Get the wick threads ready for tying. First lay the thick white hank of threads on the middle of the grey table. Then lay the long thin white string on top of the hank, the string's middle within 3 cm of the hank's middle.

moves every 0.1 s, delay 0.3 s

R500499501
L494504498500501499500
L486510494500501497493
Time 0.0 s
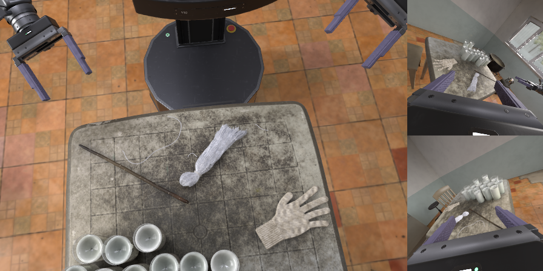C571 R417675340552536422414522453110e415582430 L577657353438538432422461549110e580580454

R500500500 L476517489500502495500
L468522485500503493490
L463526482500503492500
L461528482499503492495
L461528482499504492500
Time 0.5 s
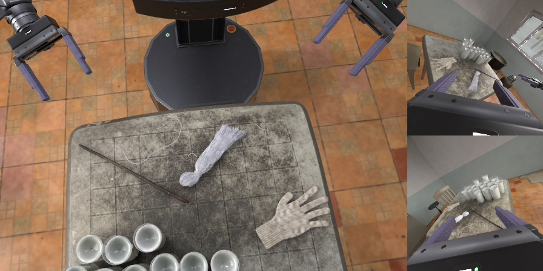C571 R417675340551536422414522453110e415582430 L569663349438541433421465551099e580580452

L461528481500503492496
L461528481500503492500
L462527482500503492495
L462527482499503492500
L462527481499503492496
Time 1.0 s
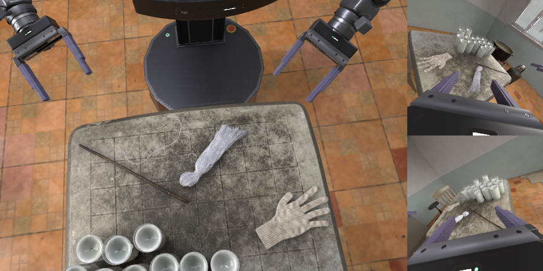C571 R417675340551536422414522453110e415582430 L548678338441550437421477557090e579580438

L462527481500503492500
L461527481500503492496
L462527481499504492500
L463526482499503492497e470513468
L468522484499502493500
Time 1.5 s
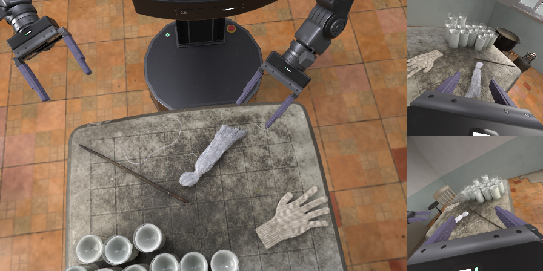C571 R417675339551537422414522454110e415582430 L526694327445559441422489562077e572584419

L476516488499502494500
L486509492
L494503497
hold
hold
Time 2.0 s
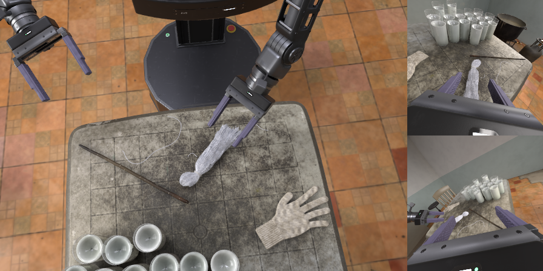C571 R417675339551536422414522453110e415582430 L509706319449566444425499567074e558591403

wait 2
L501498501
L502498501
hold
L501499501
hold
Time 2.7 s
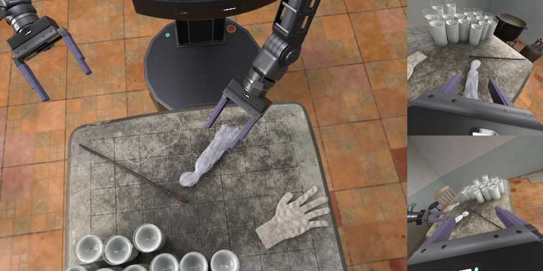C571 R417675339552536422414522453110e415582430 L509707319450565444425500566074e556592402

hold
L497505497
L493515492
L489524488
L487529485
L488530486
L491529490500500500460
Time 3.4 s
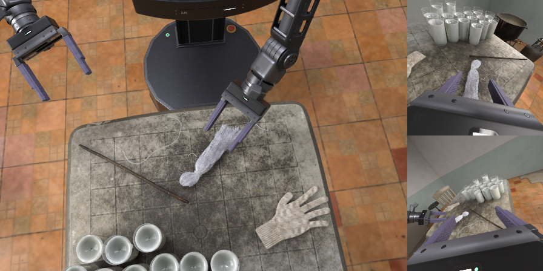C571 R417675340552536422414522453110e415582430 L507710317450565444425500566074e555594399

L495525494499500499460
L498519498499500500460
L500511500
L502504501500499500460
L502499501500499500460
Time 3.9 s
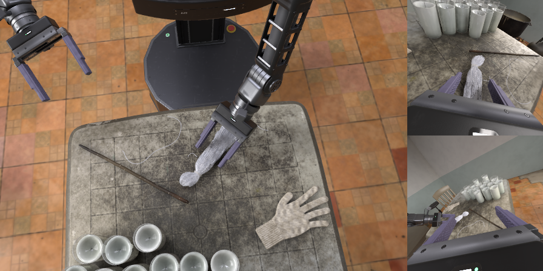C571 R417675339552536422414522453110e415582430 L501726310450566444425500567074e547607388

L501499501500500500460
L500499501500500500460
L500499501500500500490
L501499501500500500490
L501500501500500500491
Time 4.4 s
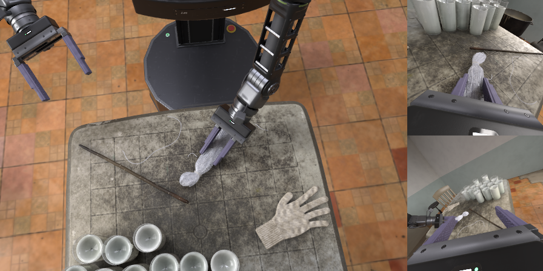C571 R417675340552536422414522453110e415582430 L501729310450566443425500566035e546609386

L501500501500500500494
L501500501500500500495
L501494501500500500490
L500485501500500500490
L500473501500500500493
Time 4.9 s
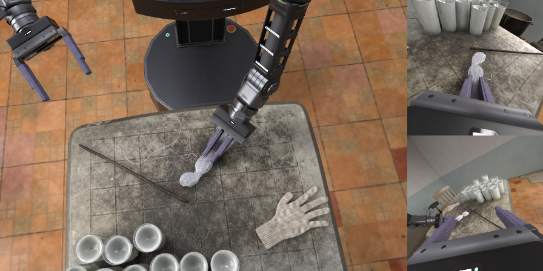C571 R417675340552536422414522453110e415582430 L501729310450566443425500566024e545609386

L500463501500500500495
L500458495499501500493
L501460487499502499495
L502469475499504498495
L502483462497505498495e508512490
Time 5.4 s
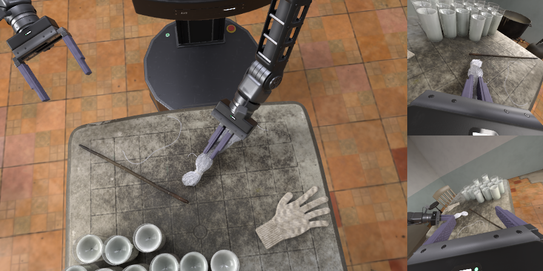C571 R417675339552536422414522453110e415582430 L501721310450566443425500566012e549602392

L503494452496505498495e492522481
L501500450496506497495
L502503450496506497495
L502503451496506497495
L501503459497505497500
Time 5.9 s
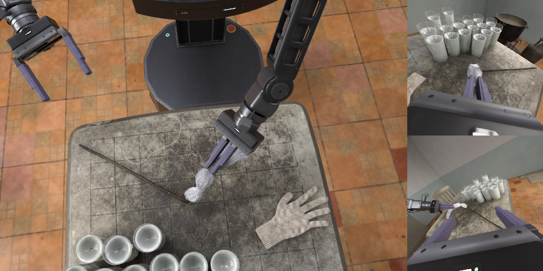C571 R417675339551536422414522453110e415582430 L502705293448565444430505571009e554603391

L500502469497504498500
L500500482498502499500
L500500494
L500499500
hold
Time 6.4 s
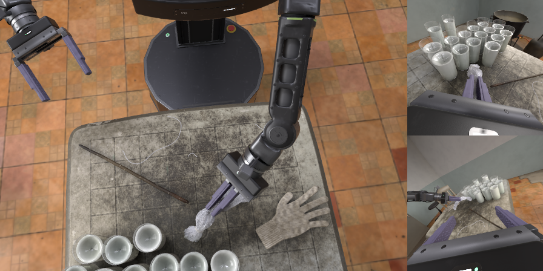C571 R417675339551536422414522453110e416582430 L502707269447565446438513577009e544622380

hold
hold
hold
hold
L501509501
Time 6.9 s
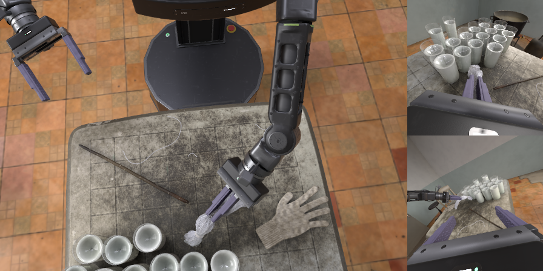C571 R417675340552536422414522453110e415582430 L502707267447565446438514577009e543624379

L501519501
L501524501
L500524501
L500524501
L501524501499500500540
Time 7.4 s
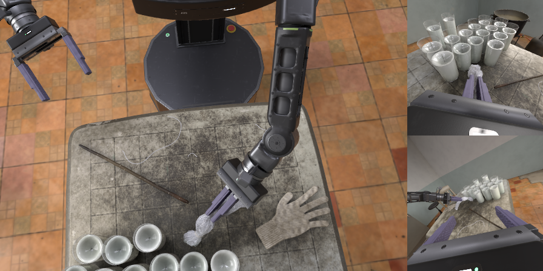C571 R417675340552536422414522453110e415582430 L502712267447565446438514578009e544627378

L500521501
L500517501500500500500
L500508501
hold
hold
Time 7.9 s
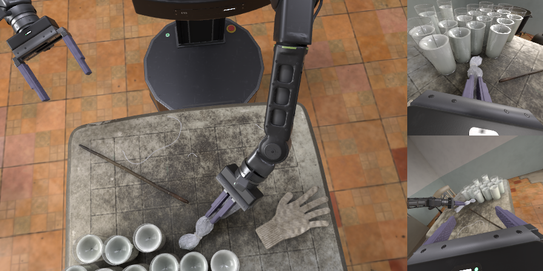C571 R417675339552536422414522453110e415582430 L502725267447565446438514578009e545636376

hold
hold
hold
R505506497502499503492 L504488504
R509514492504497506476 L508475508
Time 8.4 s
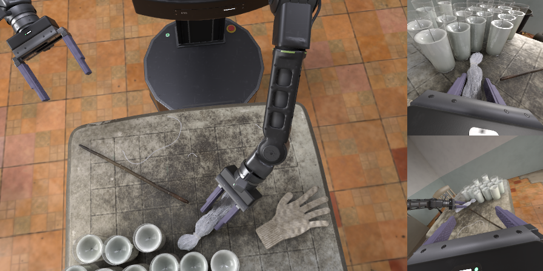C571 R417675340552536422414522453110e415582430 L502728267447565446438514578049e545638375

R513522487506495509500 L511465511e504465509
R516528483507495511460 L512462515500500500503
R518530482508495512461 L514462521500498500500
R518531481509494513460 L516466528501496501500
R518531481509494513463 L517472536501494502500
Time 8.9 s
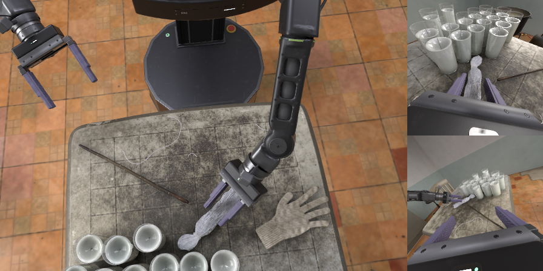C571 R420681336552545427415518451108e415583427 L505719270447565446438514577049e547628378

R517531481509494513460 L518478542501492502500
R517531482509494513464 L518481546501491502500e526462533
R517531482508495513460 L519483548501490502500e522465535
R516531482508495512500 L519484549502490502500e514468537
R515530483507495510500 L519485550502490502500
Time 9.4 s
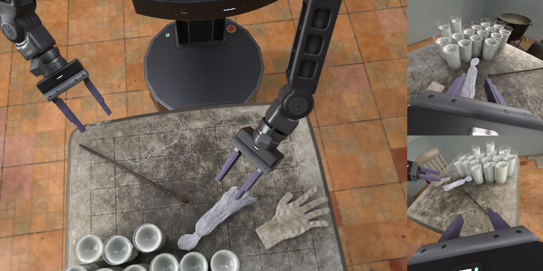C571 R429699325547567442418507443063e414587415 L513702286451564441431513571052e558604391

R511527488504498506500 L518485548501491502500
R507521493 L517486545501491501500
R504511497 L514489536501492501500
L510492526501495501500
L505496513
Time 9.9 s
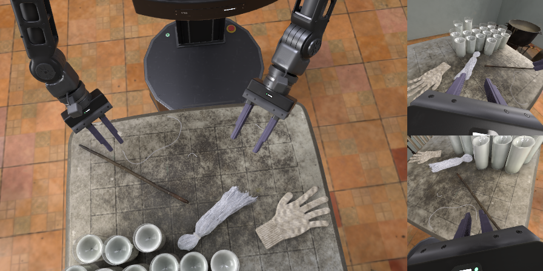C571 R437716315537582456423501436023e418594398 L524693312461563433418509557052e564586412

L502498504501499500500
hold
hold
hold
hold
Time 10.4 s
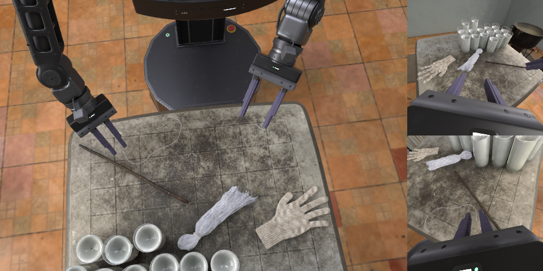C571 R438719314537582456423500436023e418596396 L528689323466564431414507550052e565581423

hold
R500498502
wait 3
R506506496
R511513491
R512518489
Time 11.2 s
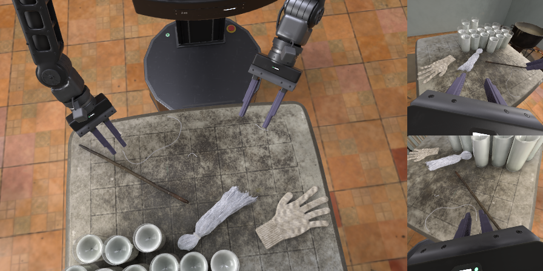C571 R438719314537582456423500436023e418596396 L528689323466564431414507550052e565581423

R511518490500499500497
R508515493
R504512498
R501509500
R500506501
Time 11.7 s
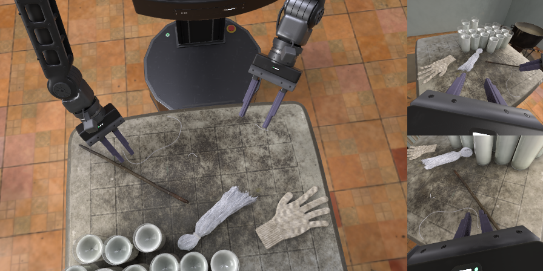C571 R443726310537582456423501436023e418602390 L528689323466564431414507550052e565581423

R501504501
R500504501500501500493
hold
R500504501501500500494
hold
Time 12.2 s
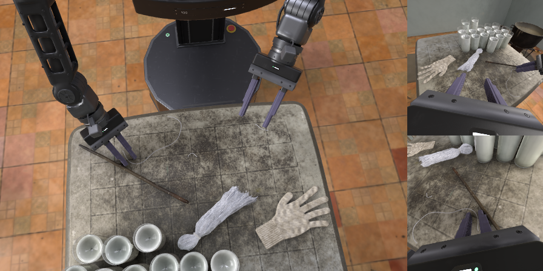C571 R444730309537582456423500436019e417605387 L528689323466564431414507550052e565581423

R502504502500500500497
hold
R501504501501500500497
hold
hold
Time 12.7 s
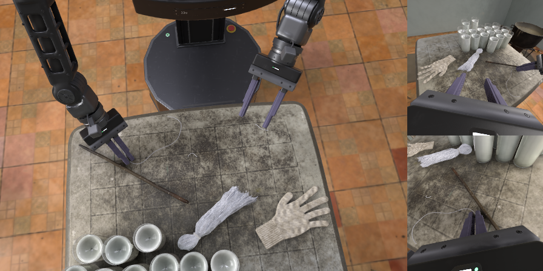C571 R444730309537582455423500436003e416605388 L528689323466564431414507550052e565581423

hold
R504495498499500500500
R508485495499500499500
R513470491498500498500
R516459489497501498500
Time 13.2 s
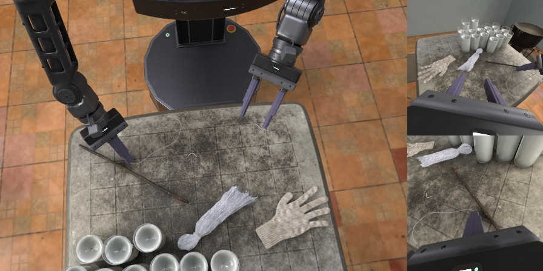C571 R444730309537582456423500436000e417605388 L528689323466564431414507550052e565581423

R518454488496501498500
R520451486496501497500
R519451486496501497500
R520451485496501497500
R521451484496500497500
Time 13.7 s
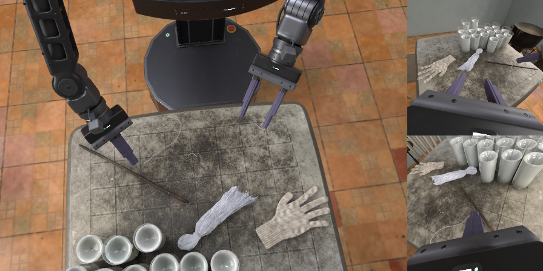C571 R451714303539578452422500437000e422597393 L528689323466564431414507550052e565581423

R522453484496500497500
R525456482496501497500
R528458479495501496500
R532462477494501496500
R535466475494501496500
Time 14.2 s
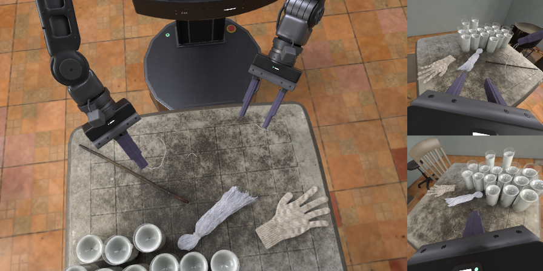C571 R463685294543572445421500438000e429588400 L528689323466564431414507550052e565581423

R538471473494501496500
R539476471494502496500
R541481470494502496500
R542485470494501496500
R543489470494501495500
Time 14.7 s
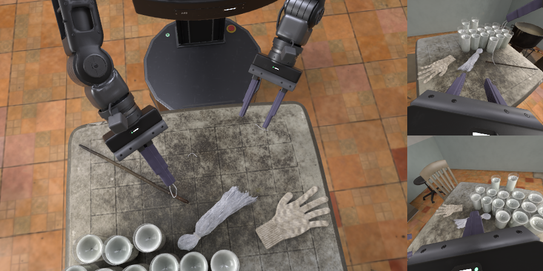C571 R482667279547563438420499440000e436587398 L528689323466564431414507550052e565581423

R543492470494501495500
R542493470494502496500
R541493470494502496500
R538493473494501496500
R533494475494501496500
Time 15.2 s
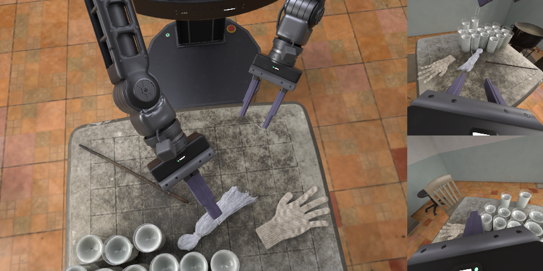C571 R506660262550552431419500442000e447595387 L528689323466564431414507550052e565581423

R528494479495501497500
R524496482496501498500
R519496486497501498500
R514497489498501498500
R509497493498501498500
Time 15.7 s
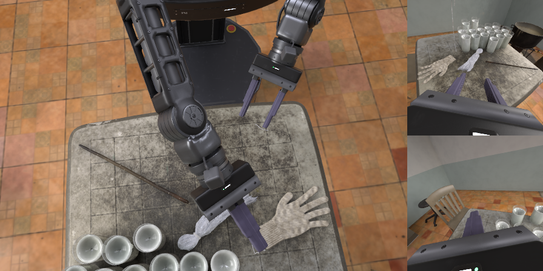C571 R525657248551543426418500443000e461608377 L528689323466564431414507550052e565581423

R506498497
hold
hold
R499499501
hold
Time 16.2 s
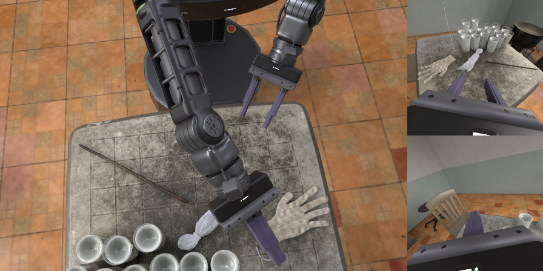C571 R531657243552540424417500444000e468615374 L528689323466564431414507550052e565581423

hold
hold
R499499501
R498499501
hold
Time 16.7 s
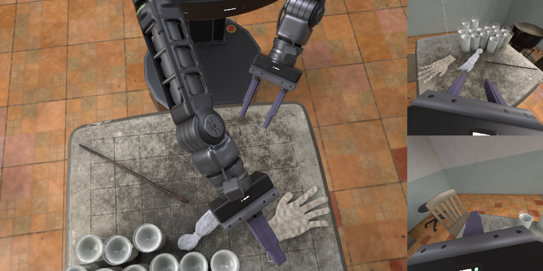C571 R531657243551539424417500444000e468615374 L528689323466564431414507550052e565581423

hold
hold
hold
hold
hold
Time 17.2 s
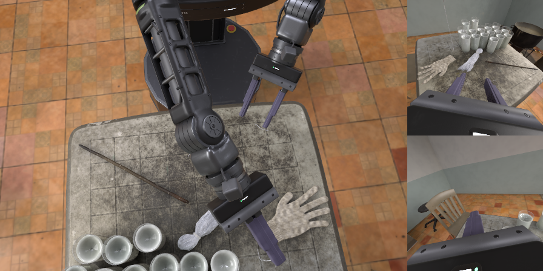C571 R531657243551539424417500444000e468615374 L528689323466564431414507550052e565581423

hold
hold
hold
hold
hold
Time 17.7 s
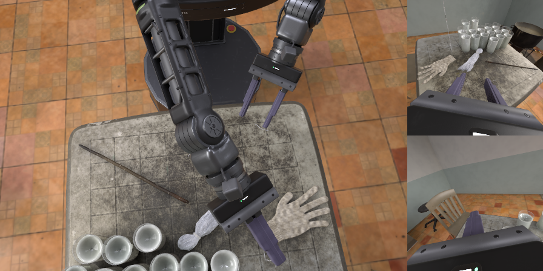C571 R531657243551539424417500444000e468615374 L528689323466564431414507550052e565581423

hold
hold
R500506501
R499514502
R493522507501500501500
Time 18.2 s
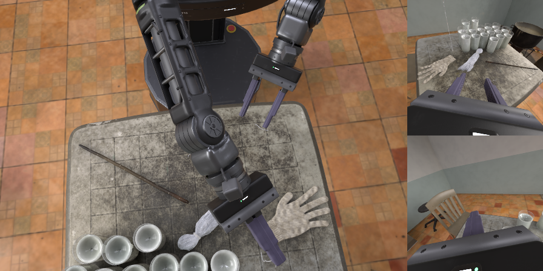C571 R531657243551539424417500444000e468615374 L528689323466564431414507550052e565581423

R487526513502500501500
R481527520503500502500
R476527525503500502500
R475526527504499502500
R474527527504499503500
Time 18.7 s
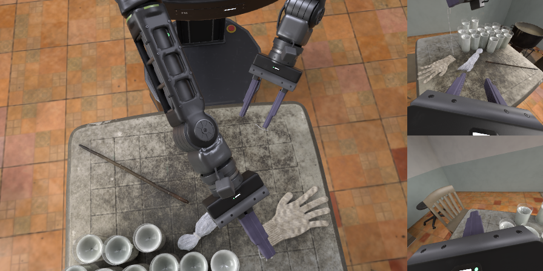C571 R527667247551542425417500444000e462615373 L528689323466564431414507550052e565581423

R476528527504500503500
R475528527504500503500
R475528527505499503500
R476529526505499502500
R477530525504500502500
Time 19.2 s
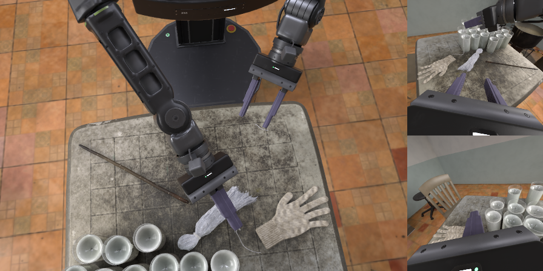C571 R514682261548549427417500444000e440613374 L528689323466564431414507550052e566581423

R478533524504500502500
R479533522503500502500
R480534521503500503500
R481534521504500502500
R483533520503500502500
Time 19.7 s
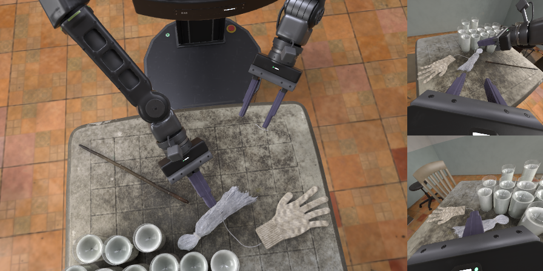C571 R501699274546557432417500444000e423617376 L528689323466564431414507550052e566581423

R485531517502500502500
R487528514502500501500
R489525512502500501500
R490523511502500501500
R492518509
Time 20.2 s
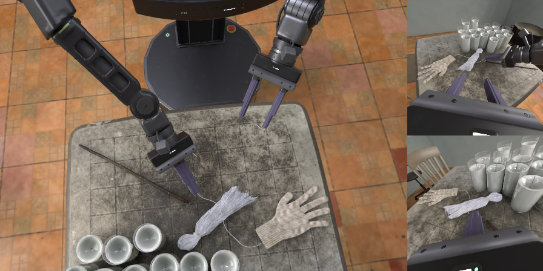C571 R491717284544562435417500444000e412627378 L528689323466564431414507550052e565581423

R495513506501500501500
R497506503
hold
R500500501
hold
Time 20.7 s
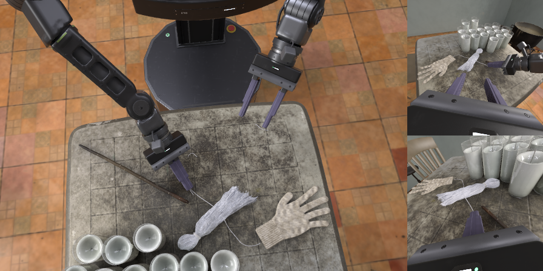C571 R487728288543564436417500444000e407634378 L528689323466564431414507550052e565581423

hold
R500499501500500500516
hold
hold
hold
R501498501500500500506
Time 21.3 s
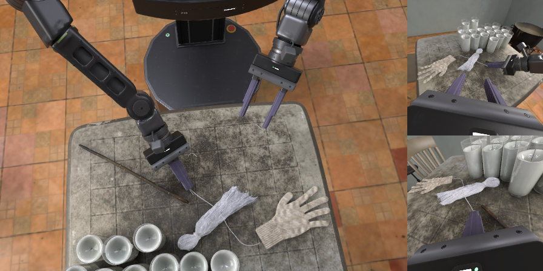C571 R487728289543564436417500444000e407635378 L528689323466564431414507550052e565581423

hold
hold
R499495501
R499490502500500500507
R497483505
